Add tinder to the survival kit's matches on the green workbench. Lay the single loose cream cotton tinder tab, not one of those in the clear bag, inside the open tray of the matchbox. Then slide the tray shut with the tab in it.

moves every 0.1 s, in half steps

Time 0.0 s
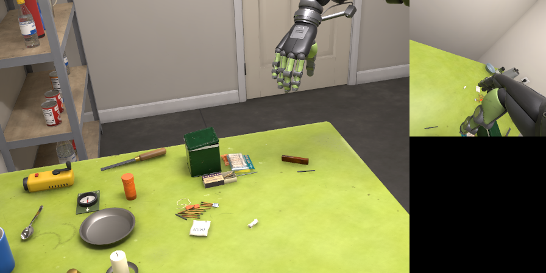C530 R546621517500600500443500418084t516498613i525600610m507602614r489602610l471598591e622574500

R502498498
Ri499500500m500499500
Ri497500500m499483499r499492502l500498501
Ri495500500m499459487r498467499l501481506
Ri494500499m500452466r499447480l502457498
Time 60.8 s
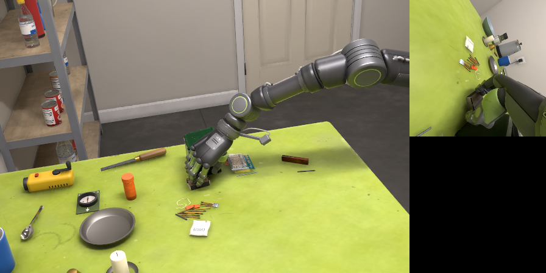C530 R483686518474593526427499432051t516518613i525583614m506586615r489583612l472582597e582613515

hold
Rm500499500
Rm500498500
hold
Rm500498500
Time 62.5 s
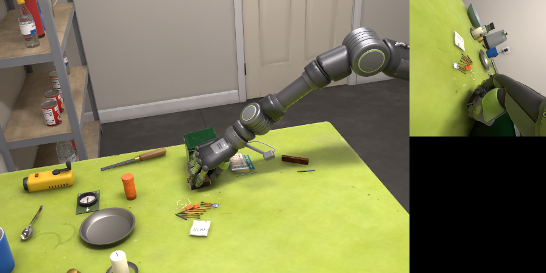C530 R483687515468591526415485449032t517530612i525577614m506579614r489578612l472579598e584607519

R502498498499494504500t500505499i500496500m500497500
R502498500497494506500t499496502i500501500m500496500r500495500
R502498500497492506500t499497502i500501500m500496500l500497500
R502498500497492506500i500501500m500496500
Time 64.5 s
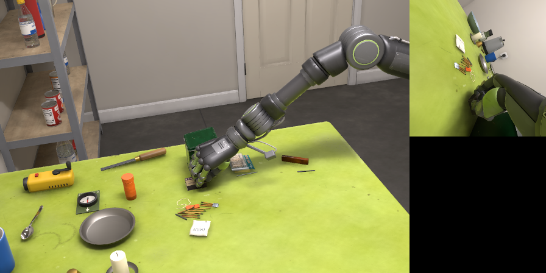C530 R483687515463590521419480444014t517542610i525575614m507569613r489571612l472573599e583607526

R504502499
R506502501t500499500m500500501l500499500
Rt500502499i500499500m500499500
R506502501t500503499i500498500
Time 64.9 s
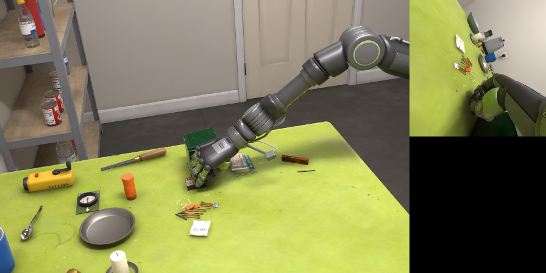C530 R483687515462590521420479444018t517539611i525576614m506569614r489570612l472571599e583607525

Rt500504499m500498500
Rt500504499i500498500
R502498500500500500500t500504498i500497500m500498500r500499500l500499500
R502500500t500500501i500499500
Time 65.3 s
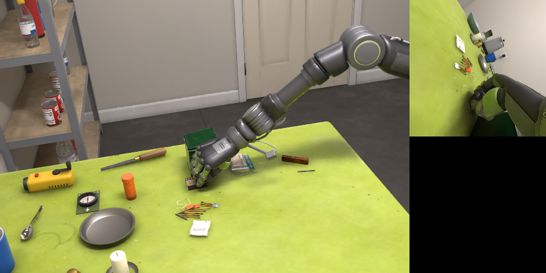C530 R483687515462590521420480444012t517542610i525574614m506568614r489570611l472571599e583607525

R504502499t500497501i500501500m500499500r500498500l500498500
R511502498m500499500
R518502499t500497501i500501500m500500501r500501500l500501500
R522502502t500499500i500499500
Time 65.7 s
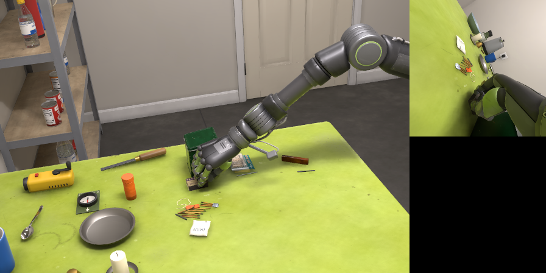C530 R484687515462590521420479444015t517540611i525574614m506567614r489568612l472570599e584606523

R526502503t500501500m500499500
R522502502t500503499i500498500
Rt500504499i500498500
Rt500504498i500498500
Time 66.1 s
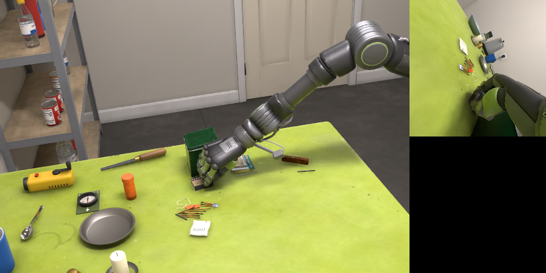C530 R488687515462590521420479444012t517542611i525573614m506567614r489570612l472571599e585604519

Rt499489503i500497500m501503501l500499500
R502498500500500500500
Rm501504501l500501500
Rl500501500
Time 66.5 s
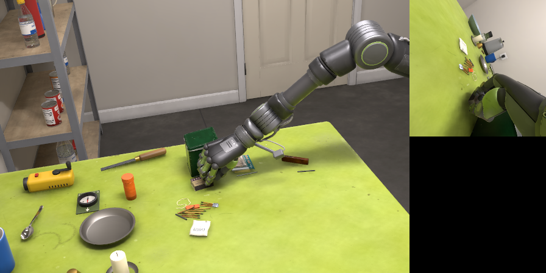C530 R488687515462590521420479444021t516533613i525570614m507569614r489570612l472571599e586603519

R500500498
Rm500502500l500499500
hold
Rm500501500
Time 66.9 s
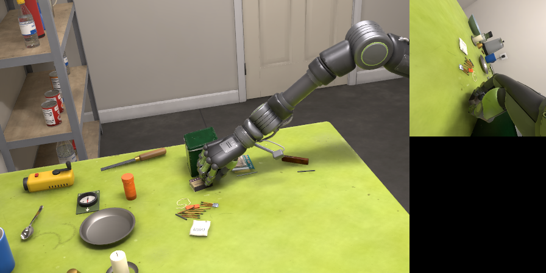C530 R488687515462590521420479444023t516531614i525570614m507571614r489570612l472571599e586604519

hold
Rm500499500l501499500
R504500501
R508500501m499499500
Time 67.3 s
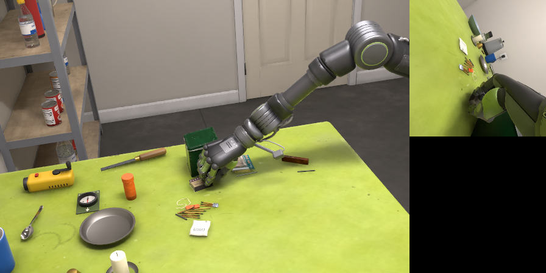C530 R488687515462590521420479444023t516531614i525570614m507571614r489570612l473570599e586604519

R514500503l500501500
R518500503m500498500
R522500504
R522500504
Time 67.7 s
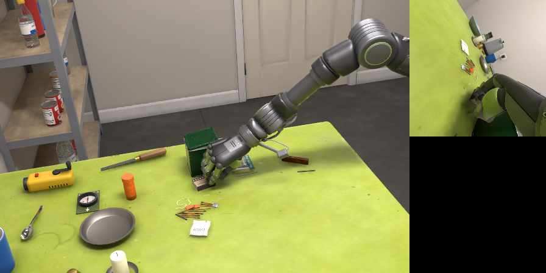C530 R491687516462590521420479444023t516531614i525570614m506570614r489570612l473571599e587602516

R520500504e506496479
R516500503m500499500e506500477
R512502502
hold
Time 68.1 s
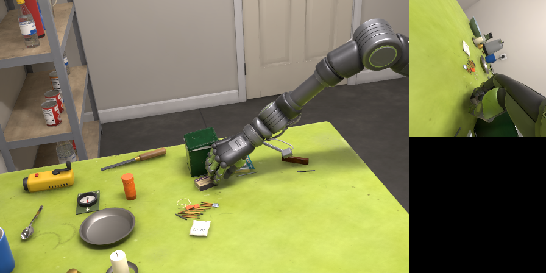C530 R494687517462590521420479444023t516531614i525570614m506569614r489570612l473571599e588601512

hold
hold
hold
hold
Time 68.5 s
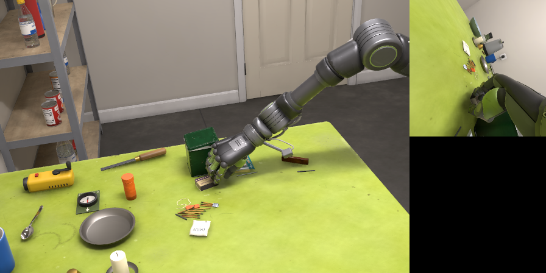C530 R494687517462590521420479444023t516531614i525570614m506569614r489570612l473571599e588601512

R504496501t500496500i500503500m500504500r500504500l500504500
R506490501t500497500i500502500m501503500r500502500l500503500
R508482500t500494500i500506500m501508500r500506500l500506499
R511474498t500499500i500503500m500502500r500501500l500501500
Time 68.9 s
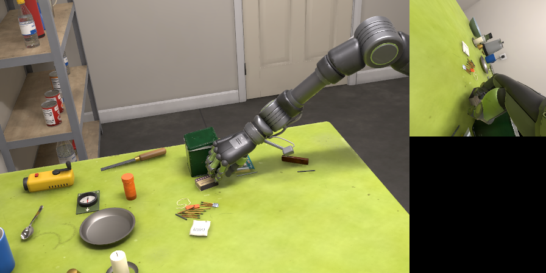C530 R495685517462590521420479444030t516527614i524570614m507575614r489574612l473574599e589600512

R516466499t500494500i500508500m500505500r500506500l500505499
R522458500t500499500i501504500m499500500r500501500l500502500
R529444499t500494500i501510500m500505500r500506500l499507499
R533436498t501500500i501504500m499500500r500500499l500502500
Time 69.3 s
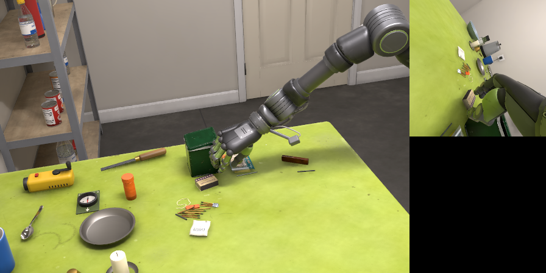C530 R499677517462590521420479444037t516523614i525574614m506578614r489578612l472578598e594594513

R533436500t500495500i500509500m500505500r500505500l500506499
R529444499t500499500i500503500m500500499r500500499l500501500
R522458500t500494500i500508500m500506500r500506500l500505499
R516470499t500493500i500507499m500507500r500507500l500506498e521482498
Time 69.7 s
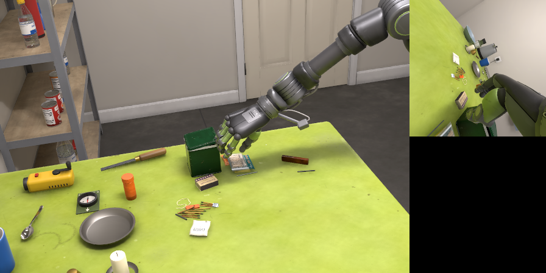C530 R504667517462590521420479444045t516520614i525580614m506581614r489581611l472582598e602585515

R510482500e511494486
Re505500485
R502496498m500501500r500501500
hold
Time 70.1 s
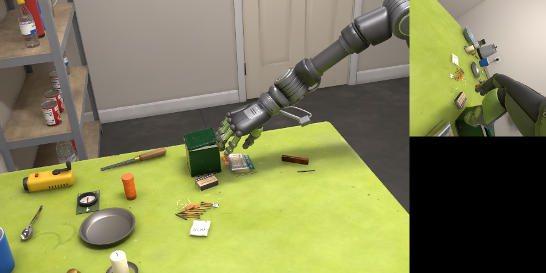C530 R504665517462590521420479444053t516515614i525582614m506586614r489586611l473584597e603585512

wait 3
R502498500
hold
R502500500
hold
hold
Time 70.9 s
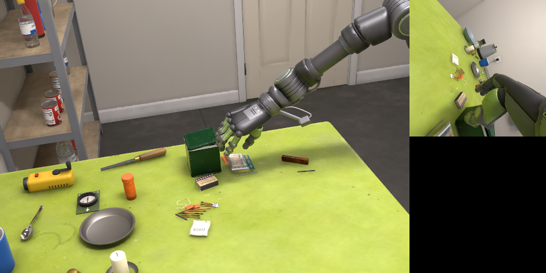C530 R504665517462590521420479444053t516514614i525582614m506586614r489586611l473584597e603585512

R502498498
hold
hold
hold
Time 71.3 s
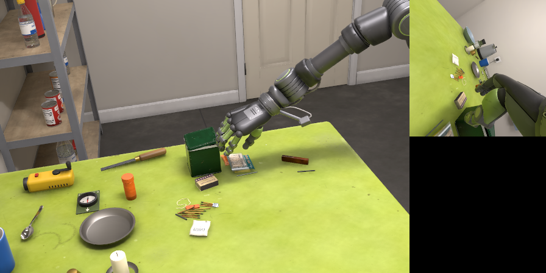C530 R504665517462590521420479444053t516514614i525582614m506586614r489586611l473584597e603585512

hold
hold
hold
hold
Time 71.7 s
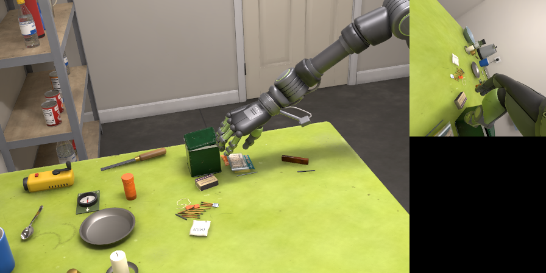C530 R504665517462590521420479444053t516515614i525582614m506586614r489586611l473584597e603585512

done
